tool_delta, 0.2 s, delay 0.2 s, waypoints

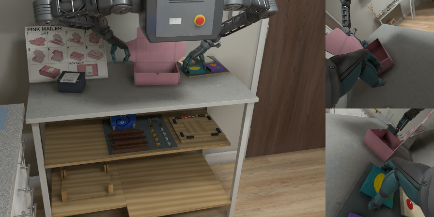R 221 808 2021, 1 100 0, -95 1 -32, 96, tips 15 -15 121, 21 108 123, 4 107 124, -12 108 120. L -202 708 1850, 0 100 1, -99 0 -11, 32, tips 15 -23 124, 21 -71 125, 4 -70 125, -13 -71 122. Base. Camera 1732, 2 47 88, 100 -4 0

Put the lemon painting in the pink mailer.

R500500499500500500487t500507502i500488503m500493501r500490502 L500500500500500500501t500500500i500500500m500500500r500500500 B501500500
